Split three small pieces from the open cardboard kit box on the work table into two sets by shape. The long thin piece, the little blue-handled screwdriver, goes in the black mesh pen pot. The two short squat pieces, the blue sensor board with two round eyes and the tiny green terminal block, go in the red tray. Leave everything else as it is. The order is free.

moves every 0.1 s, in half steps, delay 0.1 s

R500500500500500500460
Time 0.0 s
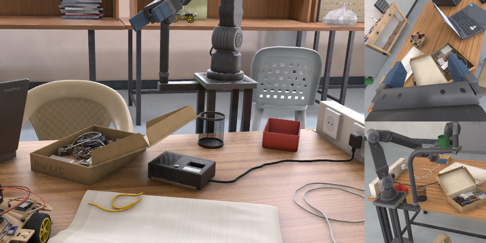C518 R475528568442537428435532569094

R496508498503500500460
R489520497506502500460
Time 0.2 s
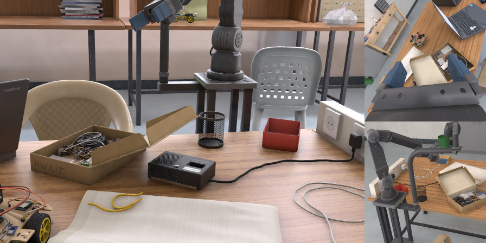C518 R475528568442537428435532569094

R475538490513500502500
R461558484521500502500
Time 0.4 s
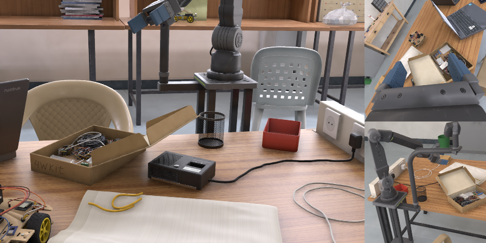C518 R474531568441539429435530570092

R449576474528496501460
R442586464531492498460
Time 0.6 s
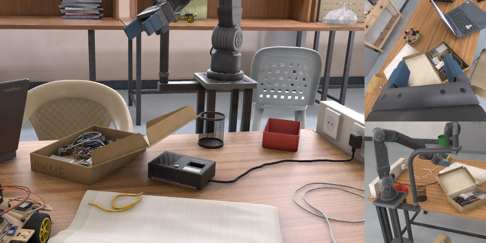C518 R469538566442545432434523572074

R439590458531488496460
R441588454530486497460
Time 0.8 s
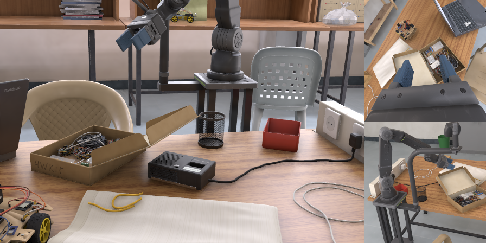C518 R463547562444553436432515572056

R444588451528482496460
R445588450527480494467
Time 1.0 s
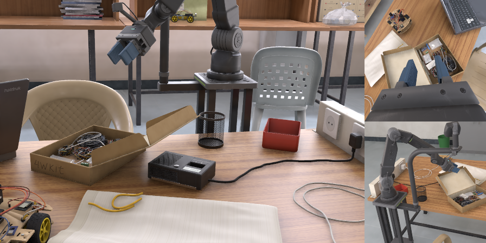C518 R457556557449560439428509569038

R448590450524478491500
R453592449524476491500
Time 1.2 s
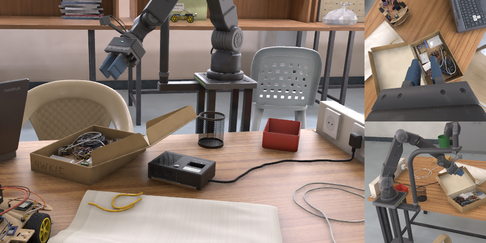C518 R451566551455568442423504564020

R457592447522474491500
R461594452519474491500
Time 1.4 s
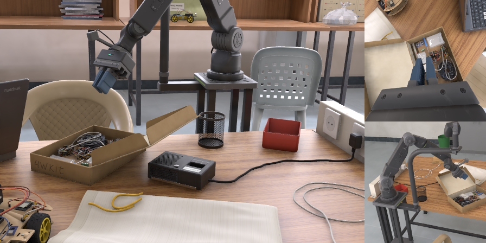C518 R445578545464575445417501555008

R468588459514478492500
R476580465512482495500
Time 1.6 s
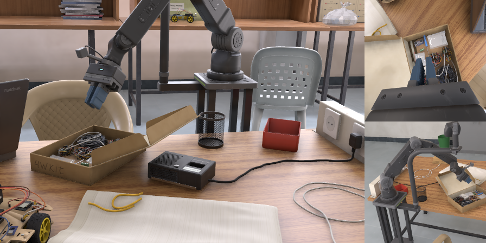C518 R442588540471579447413501548008

R481564474509488498500
R488548481
